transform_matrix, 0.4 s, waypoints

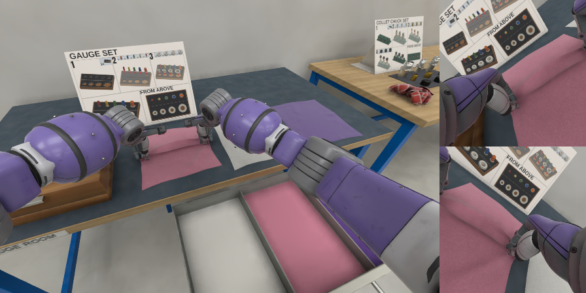R 711 -164 838, 0 0 -100, 100 1 0, 0, tips 13 41 123, 22 50 126, 4 55 125, -12 47 122. L 707 37 837, 0 0 -100, -100 -1 0, 0, tips 17 -39 123, 17 -54 124, 4 -49 126, -12 -47 122. Base. Head -20 41. Camera 173 -29 1295, 71 -26 -66, -34 -94 0
right matrix: -0.011 1.000 0.001 0.711 1.000 0.011 -0.003 -0.164 -0.003 0.001 -1.000 0.838; gripper: 0.000; thumb: 0.013 0.041 0.123; index: 0.022 0.050 0.126; middle: 0.004 0.055 0.125; ring: -0.012 0.047 0.122
left matrix: 0.012 -1.000 0.003 0.707 -1.000 -0.012 0.004 0.037 -0.004 -0.003 -1.000 0.837; gripper: 0.000; thumb: 0.017 -0.039 0.123; index: 0.017 -0.054 0.124; middle: 0.004 -0.049 0.126; ring: -0.012 -0.047 0.122
base: 0.000 0.000 0.000
head: -0.351 0.720

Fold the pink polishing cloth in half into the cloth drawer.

right matrix: -0.009 1.000 -0.002 0.710 1.000 0.009 -0.004 -0.165 -0.004 -0.002 -1.000 0.866; thumb: 0.019 0.068 0.110; index: 0.019 0.030 0.115; middle: 0.004 0.047 0.121
left matrix: 0.013 -1.000 0.002 0.706 -1.000 -0.013 0.003 0.036 -0.003 -0.002 -1.000 0.867; thumb: 0.019 -0.066 0.110; index: 0.019 -0.038 0.117; middle: 0.005 -0.037 0.120
